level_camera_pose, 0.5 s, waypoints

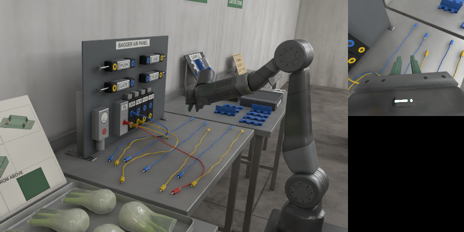R 114 405 1466, -13 71 69, 98 1 19, 24. Base. Camera 538, 2 29 96, 100 -6 0
R529601617487571569598501519024 B500500500

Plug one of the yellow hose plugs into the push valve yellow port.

R549622635520571567596500471024
